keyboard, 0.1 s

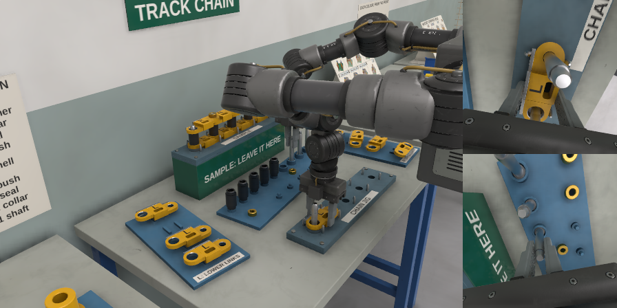R 184 577 1317, 0 100 0, 76 0 -65, 15. L 211 628 934, 0 100 0, 76 0 -65, 50. Base. Camera 667, -2 42 91, 100 4 0

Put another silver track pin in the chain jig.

R> r4 x15 L> f1 z12
